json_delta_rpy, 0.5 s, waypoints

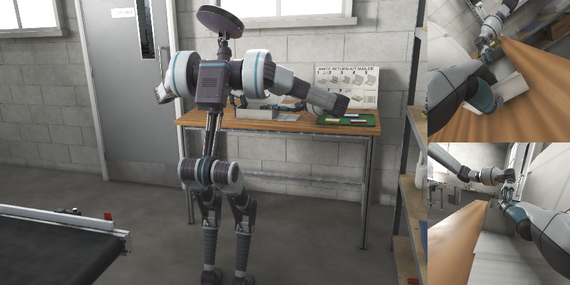R 703 -128 804, -28 54 -79, 28 84 47, 34, tips 68 129 92, 38 178 119, 6 190 126. L 753 121 856, -1 -17 -99, 5 98 -17, 7, tips 22 -48 150, 30 -75 153, 6 -76 153. Base. Camera -1723 -639 1519, 88 34 -33, 34 -94 -5

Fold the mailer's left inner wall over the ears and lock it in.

{"right": {"position": {"x": -0.1, "y": 0.1, "z": -5.7}, "rotation": {"roll": 0.0, "pitch": 0.5, "yaw": 0.0}, "grip": 0.27, "thumb": {"thumb_x": -3.1, "thumb_y": 0.2, "thumb_z": 0.7}, "middle": {"middle_x": 0.2, "middle_y": -0.6, "middle_z": -0.9}}, "left": {"position": {"x": 0.5, "y": -2.8, "z": -5.9}, "rotation": {"roll": 17.1, "pitch": -1.1, "yaw": -0.6}, "grip": 0.00, "thumb": {"thumb_x": 2.2, "thumb_y": -16.3, "thumb_z": -6.5}, "index": {"index_x": -0.3, "index_y": 13.8, "index_z": -5.1}, "middle": {"middle_x": 0.2, "middle_y": 6.9, "middle_z": -2.8}}, "base": {"forward": 0.1, "left": 0.0, "turn_left": 0.0}}
